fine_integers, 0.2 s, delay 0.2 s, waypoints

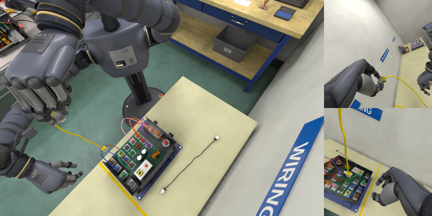R 624 -266 310, -14 23 -96, 86 52 0, 11, tips 15 28 124, 15 65 125, 6 44 75, -10 40 66, -21 39 60. L 597 -106 632, 44 -24 -87, -76 42 -50, 4, tips 15 -33 124, 16 -59 125, 7 -45 63, -10 -43 56, -22 -42 51. Base. Camera 762 62 862, -44 6 -90, 30 95 -8
62384,-26619,30953,-14258,-25207,-1979,1132,1487,2820,12437,1547,6516,12522,636,4388,7458,-979,4007,6612,-2099,3922,5951,59695,-10634,63205,-14307,24112,-6419,438,1545,-3261,12415,1570,-5867,12540,671,-4531,6250,-1040,-4332,5553,-2199,-4174,5082,0,0,0

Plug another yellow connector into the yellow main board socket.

62470,-26633,30891,-14259,-25208,-1976,1189,1489,2785,12457,1528,6584,12519,630,4396,7477,-981,3998,6608,-2161,3899,5962,59689,-10639,63210,-14307,24113,-6421,0,1641,-4351,12115,1795,-4862,12241,667,-4529,6236,-1063,-4366,5530,-2156,-4170,5080,-3,-1,-5
